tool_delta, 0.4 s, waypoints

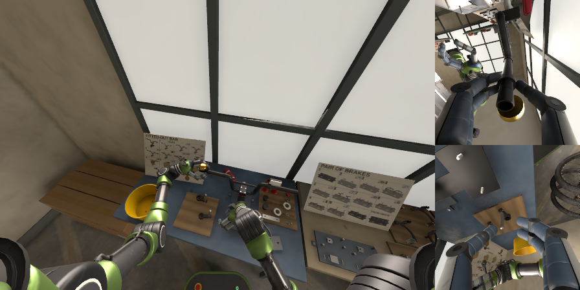R 35 706 250, -45 88 15, -49 -10 -86, 32, tips 0 -25 145, 12 24 146, -12 24 147. L -61 638 462, 93 -15 -33, 28 -30 91, 23, tips 0 21 145, 12 -19 146, -12 -19 146. Base. Camera 1652, 0 69 72, 100 0 0

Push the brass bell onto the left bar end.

R500500500500500500501t500500500i500500500m500500500 L508502538500470500485t500495499i500506499m500505499 B500500500
